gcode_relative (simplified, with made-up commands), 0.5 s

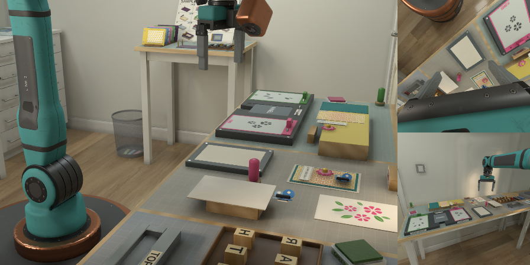R 568 173 239, 0 0 -100, 0 100 0, 110. Base. Camera 1242 -613 422, -65 69 -32, 73 69 0

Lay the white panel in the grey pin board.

G91 G1 X0.1 Y1.0 Z-0.2
M100 (base) 2.1 87.5 -16.7
